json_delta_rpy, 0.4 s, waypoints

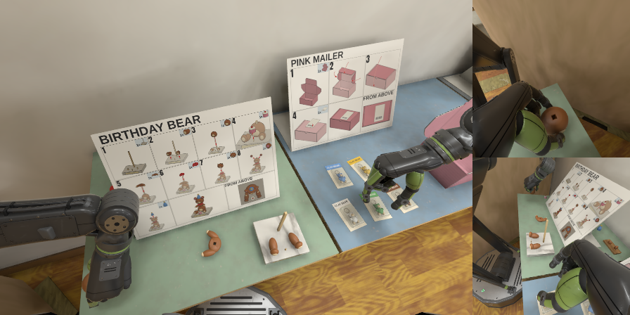R 320 -324 164, -41 11 -91, 26 97 0, 28, tips 15 17 125, 15 77 125, 7 43 74, -10 41 66, -21 39 59. L 176 311 60, 9 53 -84, 96 17 21, 27, tips 15 -18 124, 15 -76 125, 6 -45 63, -10 -42 57, -21 -42 51. Base. Head 0 53. Camera 95 0 627, 60 0 -80, 0 -100 0

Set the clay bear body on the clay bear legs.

{"right": {"position": {"x": 0.5, "y": -0.4, "z": -0.3}, "thumb": {"thumb_x": 0.1, "thumb_y": -0.2, "thumb_z": 0.0}, "index": {"index_x": -0.3, "index_y": 0.6, "index_z": -0.1}, "middle": {"middle_x": 0.0, "middle_y": 0.0, "middle_z": 0.1}, "ring": {"ring_x": 0.0, "ring_y": 0.0, "ring_z": 0.1}, "little": {"little_x": 0.2, "little_y": 0.0, "little_z": 0.0}}, "left": {"position": {"x": 43.3, "y": -69.2, "z": 34.2}, "rotation": {"roll": 0.1, "pitch": -0.2, "yaw": 31.9}, "grip": 0.13, "thumb": {"thumb_x": 1.0, "thumb_y": -14.4, "thumb_z": -2.6}, "index": {"index_x": 1.5, "index_y": 14.9, "index_z": -3.1}, "middle": {"middle_x": 0.0, "middle_y": -0.6, "middle_z": -0.8}, "ring": {"ring_x": -0.8, "ring_y": -0.7, "ring_z": -0.7}, "little": {"little_x": 0.4, "little_y": 0.0, "little_z": -0.2}}}
